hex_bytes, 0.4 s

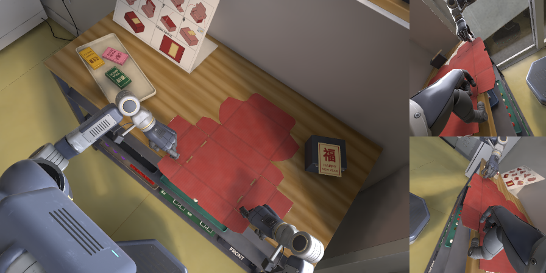R 230 1063 215, -8 99 9, -64 -12 76, 27, tips 18 20 105, 15 80 110, 6 44 74, -10 40 66, -21 39 60. L -58 1062 453, 10 99 -6, -86 12 50, 26, tips 18 -19 106, 16 -77 108, 6 -44 74, -10 -40 66, -21 -39 59. Base. Camera 1889, 7 89 44, 100 -8 0

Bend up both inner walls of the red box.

45564A7768C67FB7FED7F7F68187FF80A7AE7DC8008017E98007FF7D88098007F24589B478B747808804B807F280E80280580C7FA800800800800800800800800800800800800
